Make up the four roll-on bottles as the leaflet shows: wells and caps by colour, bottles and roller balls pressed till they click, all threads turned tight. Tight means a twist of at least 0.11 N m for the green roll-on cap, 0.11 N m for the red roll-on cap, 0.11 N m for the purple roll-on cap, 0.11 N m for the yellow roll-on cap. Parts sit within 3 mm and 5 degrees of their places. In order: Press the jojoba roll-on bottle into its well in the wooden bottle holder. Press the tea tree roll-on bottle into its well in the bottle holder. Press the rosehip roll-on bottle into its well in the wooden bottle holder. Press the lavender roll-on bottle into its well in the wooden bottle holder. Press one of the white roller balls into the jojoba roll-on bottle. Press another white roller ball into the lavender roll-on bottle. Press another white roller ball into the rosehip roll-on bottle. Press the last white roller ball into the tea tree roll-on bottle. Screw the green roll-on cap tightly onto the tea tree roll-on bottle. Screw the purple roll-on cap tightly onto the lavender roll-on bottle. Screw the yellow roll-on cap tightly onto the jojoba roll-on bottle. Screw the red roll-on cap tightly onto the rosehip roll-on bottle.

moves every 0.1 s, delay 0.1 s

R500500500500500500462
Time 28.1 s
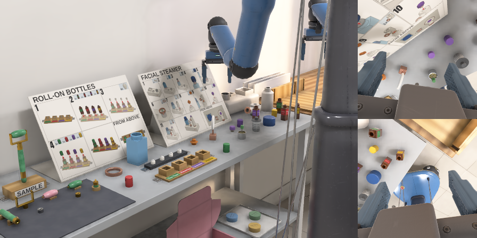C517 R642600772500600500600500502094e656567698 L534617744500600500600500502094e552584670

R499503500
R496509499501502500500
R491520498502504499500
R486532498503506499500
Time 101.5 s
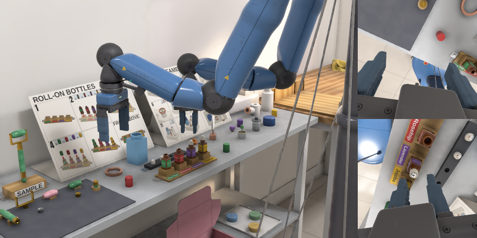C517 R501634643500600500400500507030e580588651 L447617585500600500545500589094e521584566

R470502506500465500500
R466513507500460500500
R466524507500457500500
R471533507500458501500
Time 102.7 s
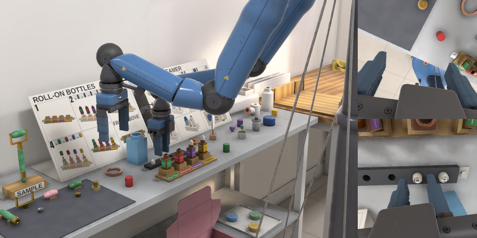C517 R479657647500600500444500417030e557578651 L447617585500600500545500589094e521584566

hold
R500500500
R501503500
R500505500
R500505500
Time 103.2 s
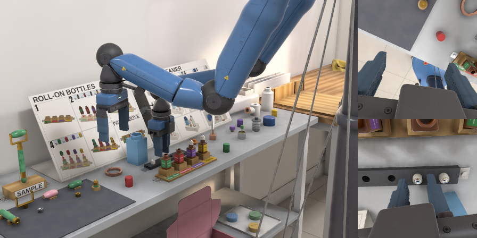C517 R479658647500600500444500417030e556577651 L447617585500600500545500589094e521584566

R500505500
R501506500
R500505500
R500505500
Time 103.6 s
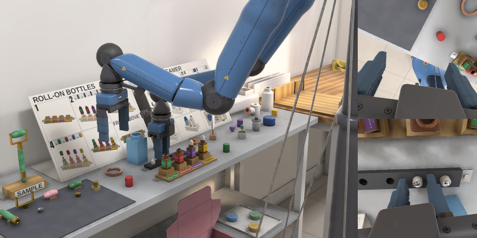C517 R479661647500600500444500417030e555577651 L447617585500600500545500589094e521584566

R500505500
R500505500
hold
hold
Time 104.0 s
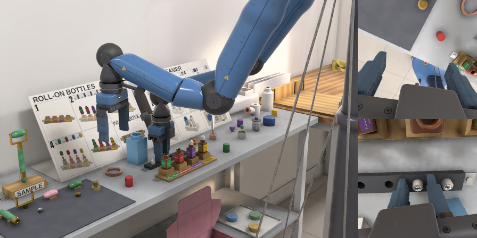C517 R479663648500600500444500417030e554576651 L447617585500600500545500589094e521584566

R500500500
hold
R500500500500500500470
hold
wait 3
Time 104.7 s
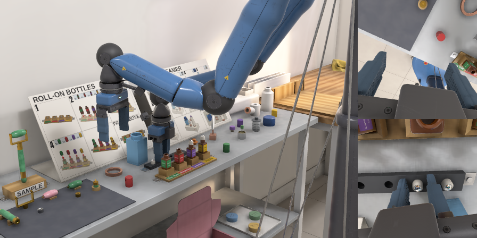C517 R479663648500600500444500417017e554576651 L447617585500600500545500589094e521584566

hold
R500499500
R500493500
R501485500
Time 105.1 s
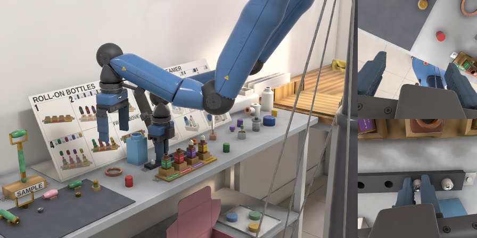C517 R479662648500600500444500417014e555576651 L447617585500600500545500589094e521584566

R504470496
R508458492
R514453485500502499500
R520455478500503499500
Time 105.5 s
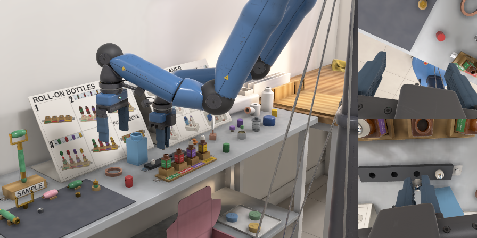C517 R482645644499600500443499418014e562581650 L447617586500600500545500589094e521584566

R522467475
R522482476500502499500
R519498479
R516510482
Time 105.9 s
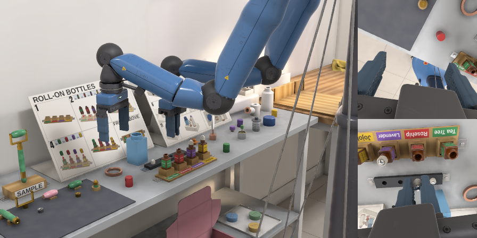C517 R491637634500600500441500419014e570584647 L447617585500600500545500589094e521584566

R510515488500501500500
R504514495
R501508499
hold
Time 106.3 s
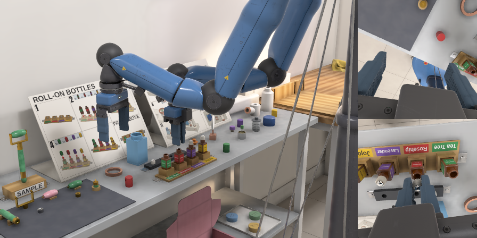C517 R494642631500600500440500420014e572585647 L447617585500600500545500589094e521584566

R500500500
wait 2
R501501500
R501503500
R500505500
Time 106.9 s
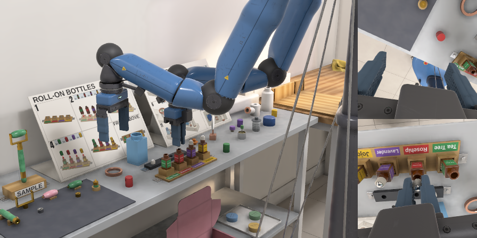C517 R494643631500600500440500420014e573585647 L447617585500600500545500589094e521584566

R500506500
R500506500
R500507500
R500507500
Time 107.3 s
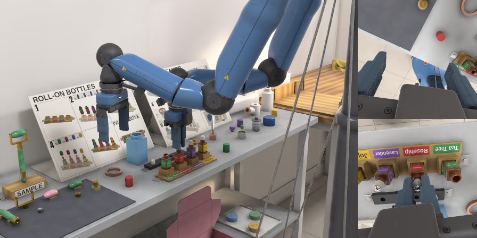C517 R494646631500600500440500420014e572585647 L447617585500600500545500589094e521584566

R500507500
R501509500
R501511500
hold
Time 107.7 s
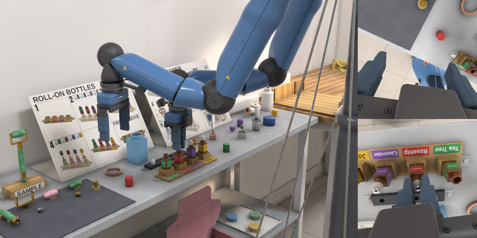C517 R494646631499600500440500420014e572585647 L448617585500600500545500589094e521583566

hold
R500508500
R500505500
R500502500
R500499500
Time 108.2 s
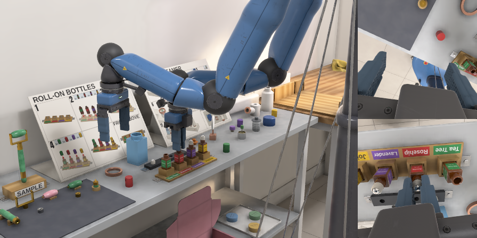C517 R494646631500600500440500420014e572585647 L448617585500600500545500589094e521584566

hold
hold
hold
R500499500500500500524
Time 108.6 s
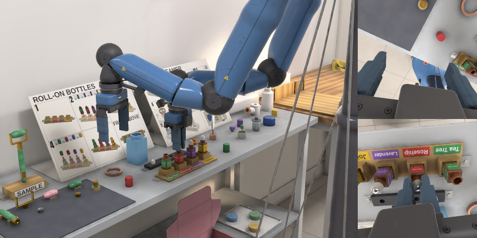C517 R494646631500600500440500420014e572585647 L447617585500600500545500589094e521584566

hold
hold
hold
hold
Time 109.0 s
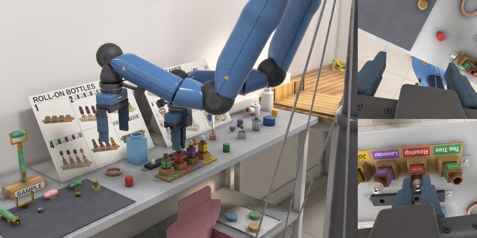C517 R494646631500600500440500420031e572585647 L447617585500600500545500589094e521584566

hold
R500497500
R500491500
R500483500
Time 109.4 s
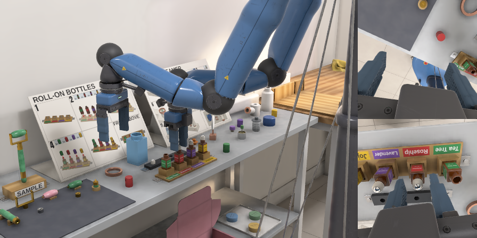C517 R494644631500600500440500420038e572585647 L447617585500600500545500589094e521584566

R500476501
R495476502
R487484504
R479495507500499500500
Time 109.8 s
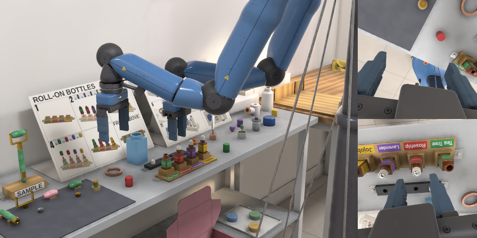C517 R491635632500600500440500420038e569584647 L447617585500600500545500589094e521584566

R471507511
R466520513500499500500
R466532513500498500500
R472538511
